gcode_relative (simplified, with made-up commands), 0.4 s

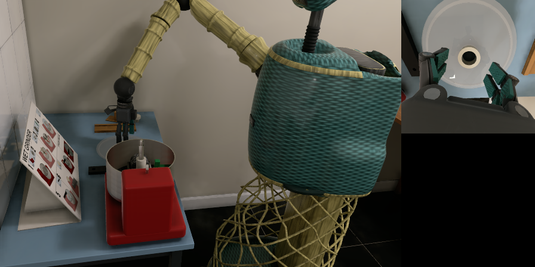R 679 -260 71, -2 0 -100, -19 -98 0, 86. Base. Camera 563 1140 861, -14 -87 -47, -99 10 9

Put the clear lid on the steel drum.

G91 G1 X3.1 Y-2.6 Z-2.4 A0.3 B0.0 C-0.1 S85.9
